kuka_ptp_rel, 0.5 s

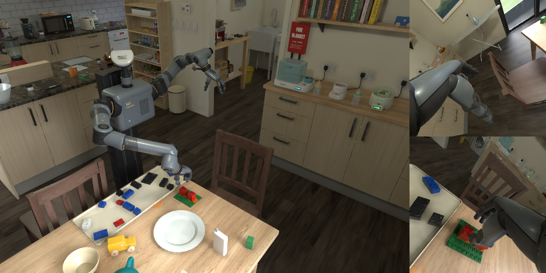R joints 78 53 -84 79 128 -55 -65, 613 -120 100, -1 0 -100, -1 100 0, 38, tips 17 19 124, 26 74 125, 6 74 124, -13 40 66. L joints 97 125 -70 115 -80 78 -151, 433 378 433, 1 0 -100, -97 -25 -1, 96, tips 17 13 122, 29 -106 123, 6 -107 125, -18 -107 121. Torso joints 608. Base. Camera 1451 -943 1106, -54 66 -52, 77 64 0

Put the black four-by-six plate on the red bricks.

R: GRIP(64.1)
R: SET_thumb({thumb_x -0.5, thumb_y -30.1, thumb_z -1.2})
R: SET_index({index_x 2.0, index_y 31.3, index_z -0.7})
R: SET_middle({middle_x 0.0, middle_y -30.7, middle_z -44.2})
